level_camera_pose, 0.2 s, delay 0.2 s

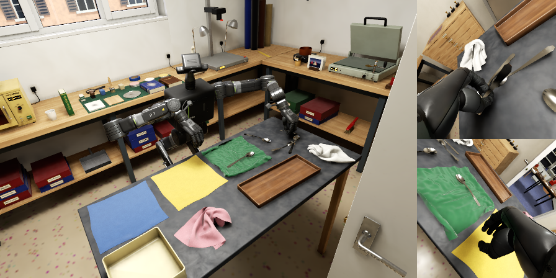R -117 707 1074, 0 100 0, 83 0 -56, 21, tips 15 29 124, 21 64 125, 4 65 125, -12 65 121, -28 66 110. L 403 778 1227, 0 100 0, -62 0 78, 0, tips 15 -42 124, 23 -51 125, 7 -52 125, -10 -42 60, -22 -40 55. Base. Camera 823, -4 54 84, 100 8 0
R471677518500600500583500444021t500500500i500500500m500500500r500500500l500500500 L601694557500600500438500578000t500500500i500500500m500500500r500500500l500500500 B500500500

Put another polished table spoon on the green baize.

R471677518500600500583500444020 L598698560t500496499i499502499m500501499r500500499
